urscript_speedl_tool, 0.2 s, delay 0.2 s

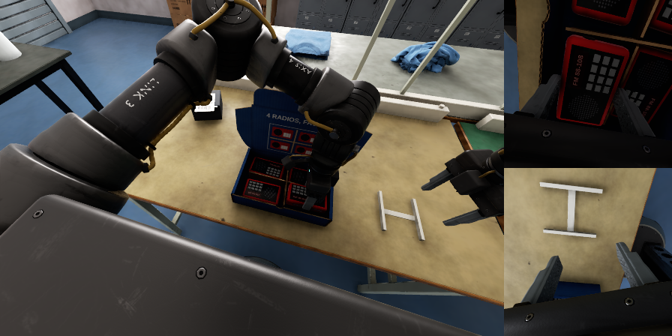R 414 376 160, -1 100 1, 6 1 -100, 72. L 165 488 234, -4 99 -12, 27 12 95, 70. Base. Head 17 56. Camera 547, 0 83 56, 100 0 0

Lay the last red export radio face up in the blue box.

speedl(in_tool([0.000, 0.000, 0.000, 0.00, 0.00, 0.00]), a=5) # right
rq_move(89) # right
speedl(in_tool([0.043, 0.003, 0.051, -0.01, 0.00, 0.00]), a=5) # left
rq_move(108) # left
set_base([0.000, 0.000, 0.00])
set_head([0.00, 0.00])
